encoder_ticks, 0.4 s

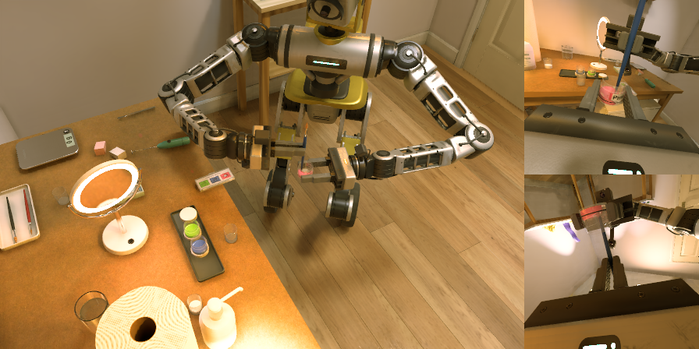R joints 68 43 -65 94 -25 55 -76, 443 -20 939, -17 99 -3, -99 -17 0, 7. L joints 54 49 -68 116 137 -10 109, 447 -4 866, 34 -94 0, -94 -34 0, 40. Torso joints 222. Base. Camera 1212 58 1706, -65 -15 -75, -22 98 0
2824,2542,1312,3116,1766,2677,1185,7,2658,2608,1271,3362,3609,1937,3290,40,222,0,0,2048

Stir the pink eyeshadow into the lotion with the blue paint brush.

2836,2495,1306,3073,1753,2676,1189,0,2658,2608,1270,3363,3609,1937,3290,30,222,0,0,2048
